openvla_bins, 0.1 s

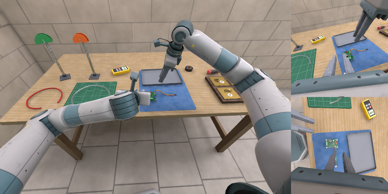R 89 -106 670, -20 54 82, 21 -79 58, 26. L -30 -27 603, 12 -20 97, 99 8 -10, 26. Camera 522, 0 -71 -70

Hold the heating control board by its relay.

125 135 134 122 129 119 52 136 131 136 126 123 126 52
